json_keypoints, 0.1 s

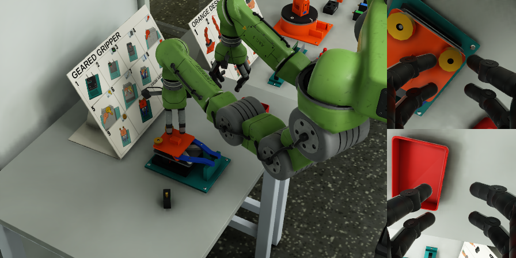R 509 -276 983, 0 0 -100, 97 23 0, 39, tips 18 -28 147, 18 27 147, -18 27 147, -18 -27 147. L 581 -68 944, -1 0 -100, 54 -84 0, 31, tips 19 23 146, 18 -24 146, -18 -23 147, -18 23 147. Base. Camera -109 1068 2130, 36 -65 -67, -88 -48 0
{"right": {"points": [509.8, -276.9, 1103.2, 480.6, -283.2, 983.3, 538.2, -269.6, 983.2], "thumb": [18.4, -27.7, 146.6], "index": [18.4, 27.5, 146.9], "middle": [-18.4, 27.5, 146.9], "ring": [-18.4, -27.4, 146.9]}, "left": {"points": [582.1, -68.2, 1064.2, 595.2, -89.3, 944.1, 567.7, -46.7, 944.3], "thumb": [18.5, 23.2, 146.5], "index": [18.4, -23.5, 146.3], "middle": [-18.4, -23.4, 146.6], "ring": [-18.4, 23.4, 146.7]}, "base": [0.0, 0.0, 0.000]}

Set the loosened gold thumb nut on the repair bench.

{"right": {"points": [510.2, -276.9, 1103.1, 480.8, -283.3, 983.1, 538.7, -269.6, 983.0], "thumb": [18.4, -27.6, 146.8], "index": [18.4, 27.8, 147.0], "middle": [-18.4, 27.8, 147.0], "ring": [-18.4, -27.8, 147.0]}, "left": {"points": [582.8, -68.2, 1060.1, 593.9, -86.1, 940.0, 570.6, -50.2, 940.1], "thumb": [18.5, 18.2, 146.5], "index": [18.4, -19.5, 146.3], "middle": [-18.4, -18.4, 146.6], "ring": [-18.4, 18.4, 146.8]}}
